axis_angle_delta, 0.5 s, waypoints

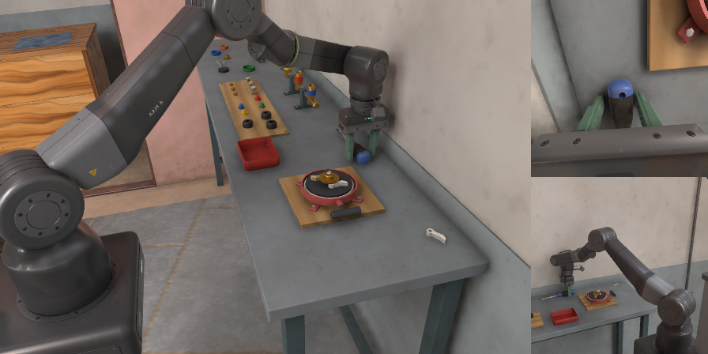R 714 268 16, 0 0 -100, -100 1 0, 48. Base. Camera 309 -584 542, 15 83 -53, 97 -22 -6

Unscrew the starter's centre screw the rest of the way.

position: -0.1 0.0 2.3; rotation: -0.97 0.17 0.19 0.3
base: 0.0 0.0 0.0
